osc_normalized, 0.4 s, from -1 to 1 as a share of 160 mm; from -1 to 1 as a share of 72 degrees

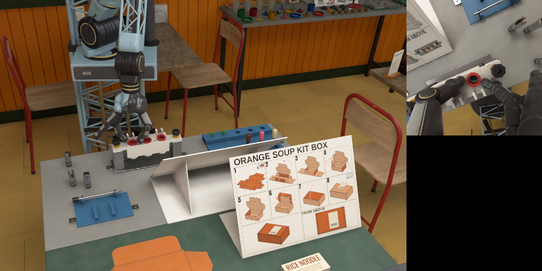R 513 137 922, 16 -3 -99, -22 -98 -1, 32, tips 0 -31 175, 30 119 162, 0 24 176, -30 118 162. Base. Camera 1815 248 1786, -83 10 -55, 9 99 3

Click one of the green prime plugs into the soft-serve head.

[-0.091, 0.206, 0.261, -0.010, 0.017, 0.078, 0.65, 0.000, 0.003, 0.009, 0.000, 0.060, -0.048, 0.000, 0.023, 0.017, 0.000, 0.086, -0.061, 0.000, 0.000, 0.000]
